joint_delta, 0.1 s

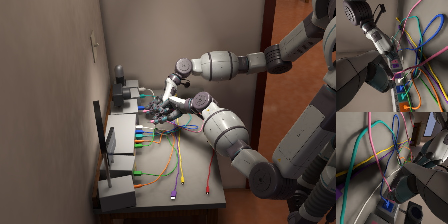R joints 30 30 -26 81 81 -49 -135, 764 -189 43, 83 19 -52, -31 93 -17, 0, tips 21 44 154, 24 70 156, 9 55 83. L joints 33 18 -56 99 -22 -48 -7, 695 -64 86, 78 32 -53, -44 89 -11, 0, tips 19 -44 153, 24 -70 155, 9 -55 83. Torso joints 563. Base. Camera 327 1274 1084, 19 -80 -57, -98 -21 -4

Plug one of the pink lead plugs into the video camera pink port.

R502500497500494500503501t501507498i501492498m500500500 Lt501493498i501506498m500500500 B500500500
